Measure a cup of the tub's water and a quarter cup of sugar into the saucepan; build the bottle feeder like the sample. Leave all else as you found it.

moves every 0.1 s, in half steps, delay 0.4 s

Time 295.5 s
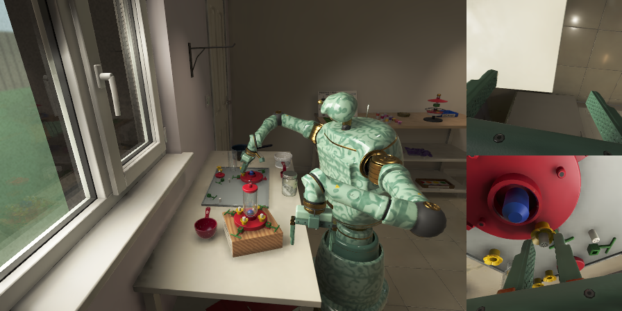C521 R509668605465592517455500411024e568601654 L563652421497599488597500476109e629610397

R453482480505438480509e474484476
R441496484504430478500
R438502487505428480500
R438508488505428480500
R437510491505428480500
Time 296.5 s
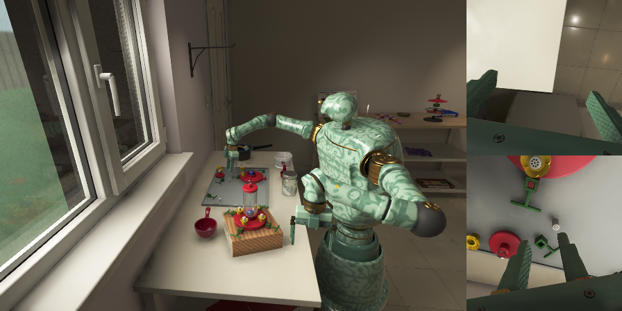C521 R490663599485599501540506408033e556599641 L563652421497599488597500476109e629610397

hold
hold
hold
R504514501500502500500
R508526500
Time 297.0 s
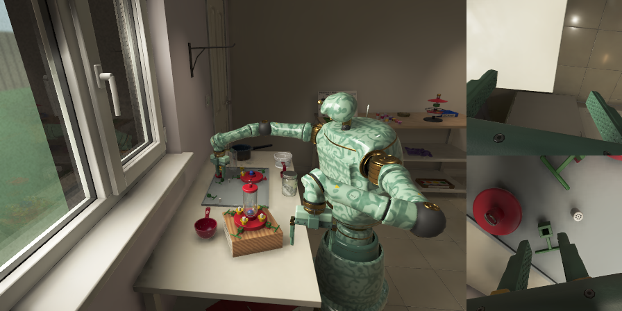C521 R477672598500600500578500438033e544608623 L563652421497599488597500476109e629610397

R508528500500502500500
R504524501
R502514499
R502506499500500500476
hold
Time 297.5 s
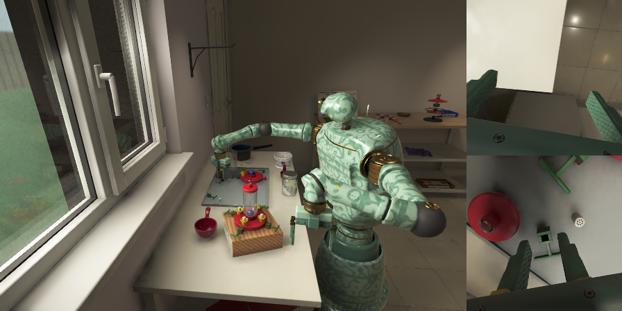C521 R478676598500600500578500437033e545609624 L563652421497599488597500476109e629610397

hold
hold
R501496498
R507478481500496500500
R515458458500488500500e499470496
